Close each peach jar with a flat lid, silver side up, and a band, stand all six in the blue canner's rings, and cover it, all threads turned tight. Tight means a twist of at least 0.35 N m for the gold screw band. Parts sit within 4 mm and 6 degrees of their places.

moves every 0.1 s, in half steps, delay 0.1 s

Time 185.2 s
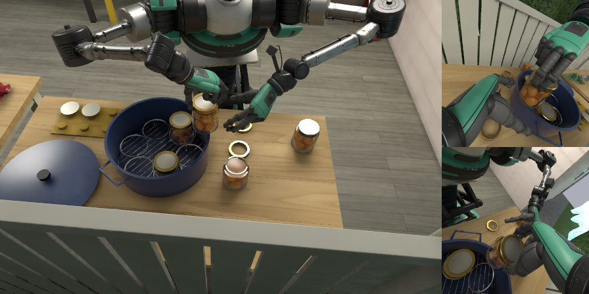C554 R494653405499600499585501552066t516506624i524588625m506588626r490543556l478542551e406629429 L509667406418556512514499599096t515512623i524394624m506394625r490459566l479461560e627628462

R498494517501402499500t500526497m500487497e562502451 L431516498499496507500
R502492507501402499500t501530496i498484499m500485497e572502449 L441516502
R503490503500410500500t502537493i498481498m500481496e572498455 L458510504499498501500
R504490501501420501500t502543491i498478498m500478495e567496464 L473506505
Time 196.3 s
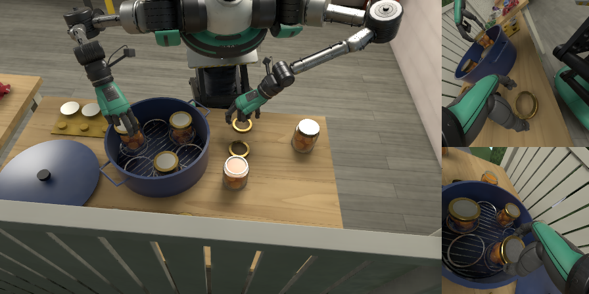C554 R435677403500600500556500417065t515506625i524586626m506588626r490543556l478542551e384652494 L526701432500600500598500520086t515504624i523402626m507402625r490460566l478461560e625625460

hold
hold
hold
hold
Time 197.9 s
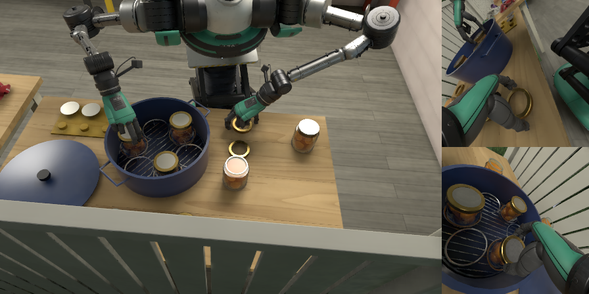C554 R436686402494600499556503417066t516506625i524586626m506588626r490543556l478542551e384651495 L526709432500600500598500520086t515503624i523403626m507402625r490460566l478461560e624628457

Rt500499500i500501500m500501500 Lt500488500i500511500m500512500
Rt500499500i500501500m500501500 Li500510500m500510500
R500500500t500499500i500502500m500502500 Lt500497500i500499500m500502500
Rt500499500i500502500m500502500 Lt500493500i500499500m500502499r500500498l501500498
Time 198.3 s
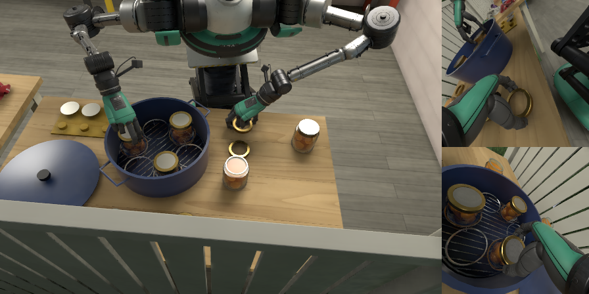C554 R436686402493600499556503417070t516503624i524588625m506590626r490543556l478542551e384651495 L526709432500600500598500520070t515496624i524411626m507411625r490460566l478461560e624628457

Rt500494500i500506500m500506500r500499501l500499501 Lt500488500i500502500m500504499r500500497
Rt500491500i500507500m500507500r500498504 Lt500489500i500504500l501499497
Rt500495500i500505500m500504500r500499503l501498505 Lt500489500i500506500m500508500r500500497
Rr500499507l501499504 Lr500500497l501500497
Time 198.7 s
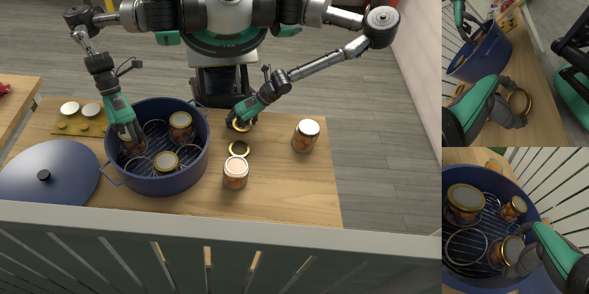C554 R436687402493600499556503417085t516496624i524595626m506596626r490541559l478540553e384651495 L526709432500600500598500520068t515494624i524410626m507410625r490460563l479460557e624628457

R500496500t500502500r500499505 L500496500l500500498
R500488500m500500499r500499505l501499503 L501486499t501488500r500500497l500500498
R499476501t499501500l501499503 L504472498l500500498
R496458504r500500502 L517452494500498500500e515476528
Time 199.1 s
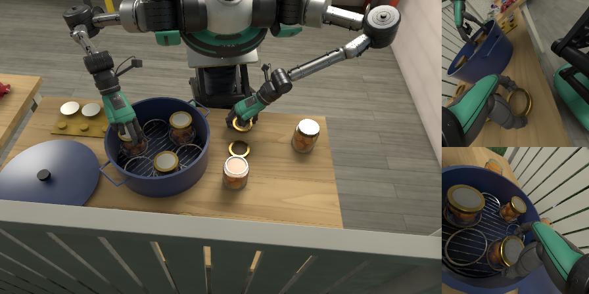C554 R436684402493600499556503417083t516498624i524595626m506596625r490540565l479539557e384651495 L526707432500600500598500520068t515494625i524411626m507411625r490460559l479460554e625627458

R492444506500500497500l500500502 L534434488500494500500t500488500r500499498l500499498
R485438510501500493500 L553422478500488500500
R481444515503500491500e503510503 L571418474500486500500
R482460513501500493500e503514508 L585420467500484500500r500499499l500499499
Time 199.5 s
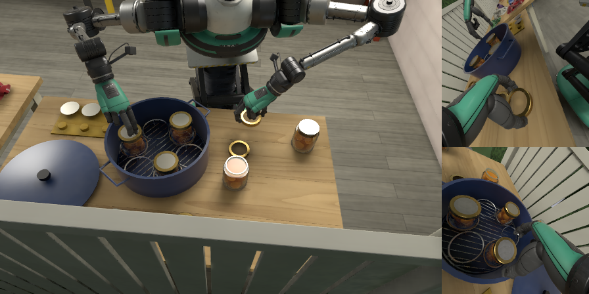C554 R433673404497600500556501417083t515498624i524595626m506596625r490540566l479539559e384652495 L536692428500600500596501527068t515494625i524411626m507411625r490459557l478459552e631624472

R485478510501500493500e504512507 L592426463500482500500
R492490506 L599438458501480499500
L605450458501482499500r499499499
L610466455501482499500
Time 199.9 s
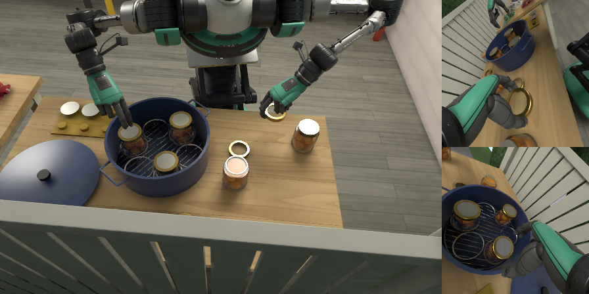C554 R431670406500600500556500417083t515498624i524595626m506596625r490540566l478539559e385654496 L556679420499600500592501539068t515494625i524411626m507411625r490458557l478458552e637628488

L613476455501482499500
L603486460501482499500
L588492465499486499500
L561498475499490499500
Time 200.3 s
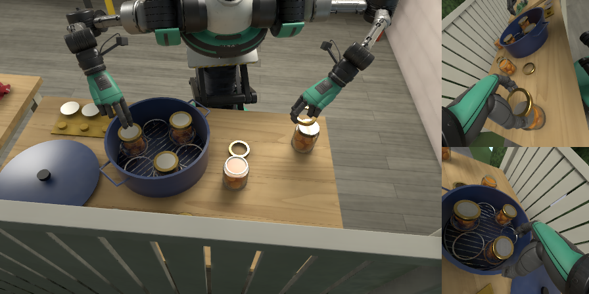C554 R431670406500600500556500417083t515498624i524595626m506596625r490540566l478539559e385654496 L577676412499600500587501549068t515494625i524411626m507411625r490458556l478458551e638632495

L539500485500494497500
L518500492
hold
hold
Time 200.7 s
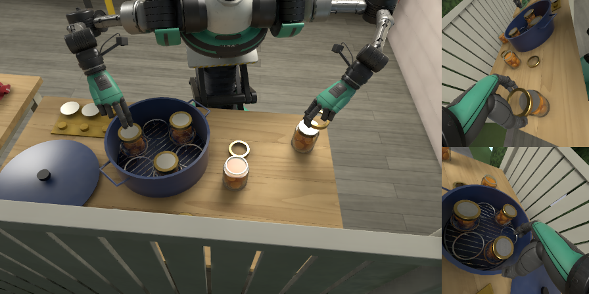C554 R431670406500600500556500417083t515498624i524595626m506596625r490540566l478539559e385654496 L582676410500600500586500552068t515494625i524411626m507411625r490458556l478458551e638632496

hold
hold
hold
R499500499 L499500499
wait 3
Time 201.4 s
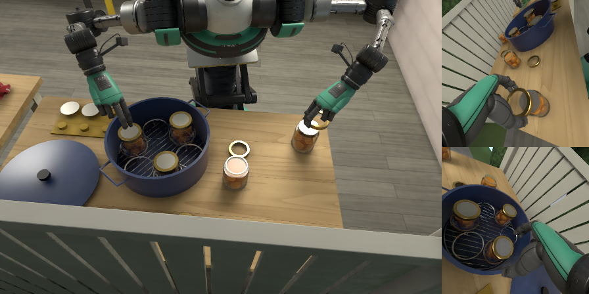C554 R431670405500600500556500417083t515498624i524595626m506596625r490540566l478539559e385653496 L582676410500600500586500552068t515494625i524411626m507411625r490458556l478458551e638632496

B499497500
B497487499
B494474498
B492462497
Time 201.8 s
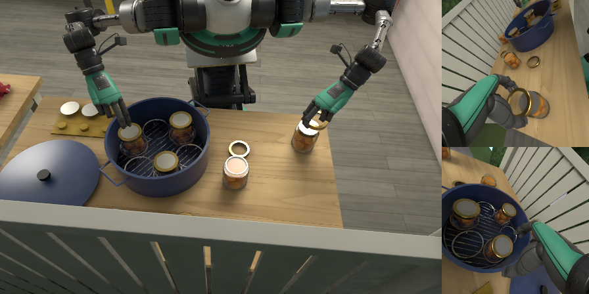C554 R427670406499600500556500417083t515498624i524595626m506596625r490540566l479539559e380653496 L578676410500600500586500551068t515494625i524411626m507411625r490458556l478458551e633632496

B490454497
B490452497
B490455497
B492464497
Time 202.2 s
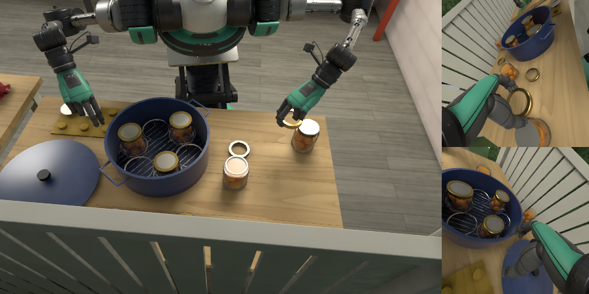C554 R405670408500600500555500416083t515498624i524595626m506596625r490540566l479539559e361653499 L556676411501600500586500551068t515494625i524411626m507411625r490458556l478458551e613632496

B494475498
hold
hold
hold
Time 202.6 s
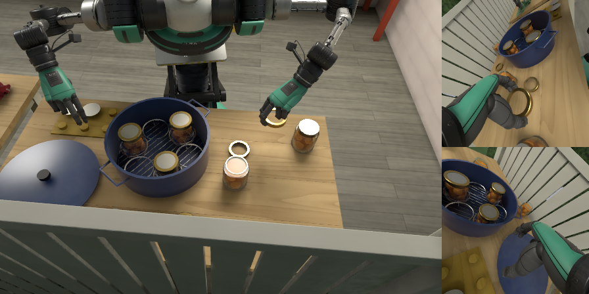C554 R398670409501600500555500416083t515498624i524595626m506596625r490540566l479539559e354654500 L549676411501600500586500550068t515494625i524411626m507411625r490458556l478458551e607632496

hold
hold
hold
hold
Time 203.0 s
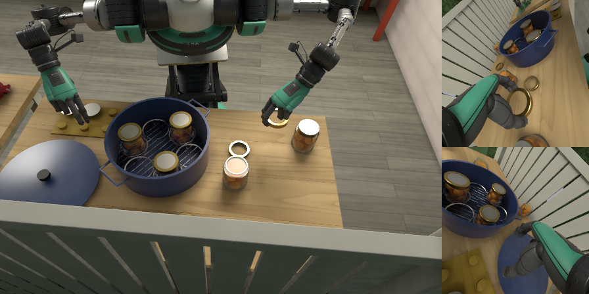C554 R399670409500600500555500416083t515498624i524595626m506596625r490540566l479539559e354653500 L549676411500600500586500550068t515494625i524411626m507411625r490458556l478458551e607632496

hold
hold
hold
R493500507500490500500t500502500i500499500m500498500 L503496500500490500500
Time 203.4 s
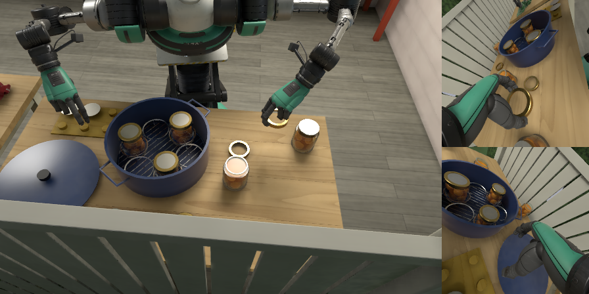C554 R399670409500600500555500416083t515498624i524595626m506596625r490540566l479539559e354653500 L550676411500600500586500550068t515494625i524411626m507411625r490458556l478458551e607632496

R485500519500478500500t500505500m500497500 L507494501500478500500
R472508536500460500500t500502500m500498500 L517492502500458500500
R458518554500440500500e514526526 L524490503500438500500
R446532570500422500500e515528528 L533490503500418500500
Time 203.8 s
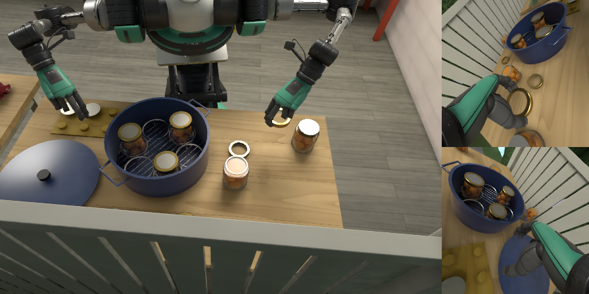C554 R393672416500600500575500434078t515501624i524594626m506594625r490540566l479539559e356657504 L553675411500600500569500572068t515494625i524411626m507411625r490458556l478458551e607634502

R439544577500410500500t500499500e512518519 L537492502501406499500
R438554579500402500500e505500515 L540496501501400499500
R439560577500400500500e495466517 L541498500501398499500
R440564576501402501500e488438516 L542500501500398500500
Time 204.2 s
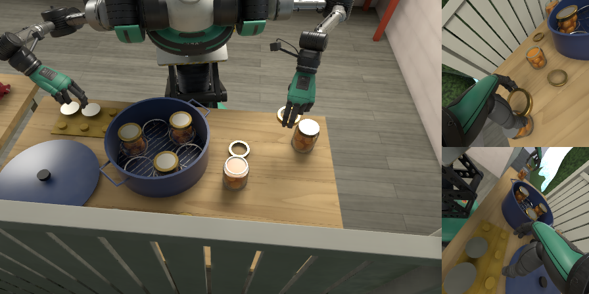C554 R381682431500600499600500494079t515500624i524594626m506594625r490540566l479539559e357657509 L561674412500600501508499600068t515494625i524411626m507411625r490458556l478458551e607637507

R443566573501404501500e485424508 L542502501500398497500
R450564563501414501500e487426499 L542504501500398497500
R459560549501428501500e488430492 L541506500501398499500
R473548532503450503500e491448486 L541514503503398500500
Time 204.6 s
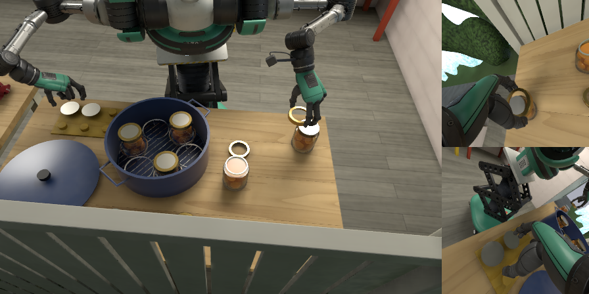C554 R371696444501600499586500551079t515500624i524594626m506594625r490540566l479539559e355643510 L569675412499600500440500580068t515494625i524411626m507411625r490458556l478458551e607634500

R484526518501468501500e494462489 L540510501503400497500
R492514512501484501500e497480494 L533514503503408497500
L527514501503422497500
L518512501501444499500
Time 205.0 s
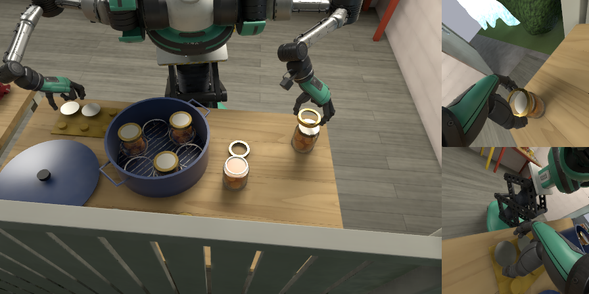C554 R368700447500600500577500563079t515500624i524594626m506594625r490540566l479539559e354638509 L577677412500600499404500529068t515494625i524411626m507411625r490458556l478458551e605628486

L511508502501466499500
L506504503501484499500
hold
hold
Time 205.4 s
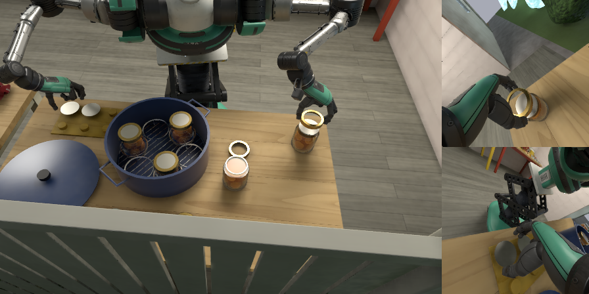C554 R368699447500600500577500563079t515500624i524594626m506594625r490540566l479539559e354638509 L578678412500600500401501513068t515494625i524411626m507411625r490458556l478458551e604627483

hold
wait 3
R497510500 L499506499
R494520500 L497516497
R493532499 L498524496
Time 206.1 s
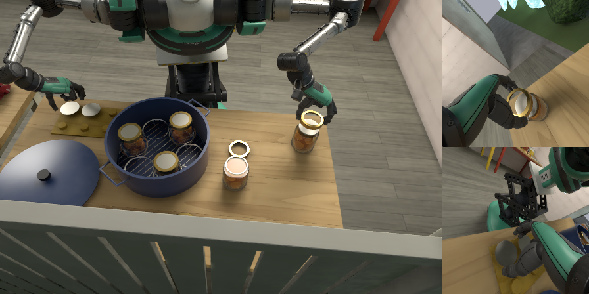C554 R368701447500600500577500563079t515500624i524594626m506594625r490540566l479539559e354638508 L578680412501600500401501513068t515494625i524411626m507411625r490458556l478458551e604627482

R496536499 L498528496
R499532499 L499526499
R500522500 L500522500
R500512500 L500514500
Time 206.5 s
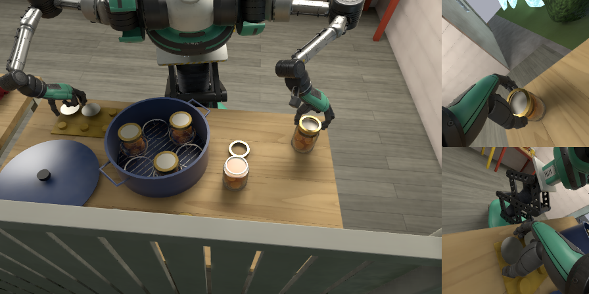C554 R367708446500600500577500563079t515500624i524594626m506594625r490540566l479539559e353637506 L578685411501600500401501513068t515494625i524411626m507411625r490458556l478458551e604629481

L500510500
hold
hold
hold
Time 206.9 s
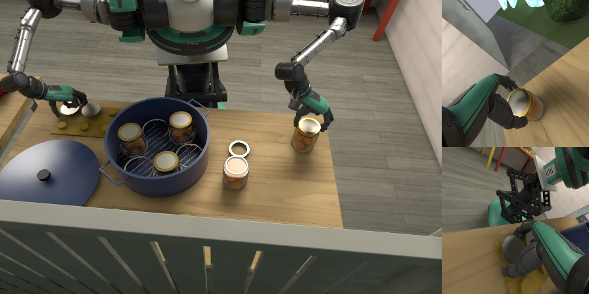C554 R367708446500600500577500563079t515500624i524594626m506594625r490540566l479539559e353637506 L578686411501600500401501513068t515494625i524411626m507411625r490458556l478458551e604629481

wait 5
Rt500505500i500495500m500495500 Lt499488499i499505500r500499499l500500499
Rt500510500i500490500
Ri500490500m500495500
Rt500504500i500496500m500495500
Rt500502500i500498500m500495500
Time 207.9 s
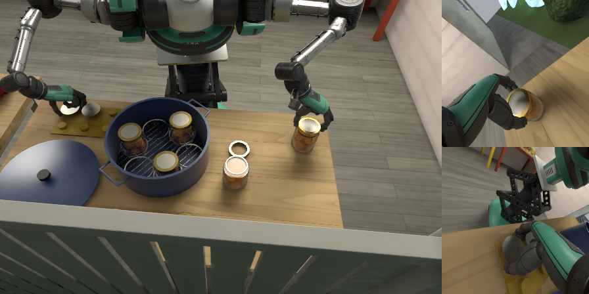C554 R367708446500600500577500563062t515509624i524584626m506588625r490540566l479539559e353637506 L578686411501600500401501513068t514494624i524411625m507411625r490457555l478458551e604629481

Rm500499500
R500498500r500500499 L500502500500512500500
R500494500m500499500r500499500 L499506501500532500500
R501484499r500500499 L500510503501562501500
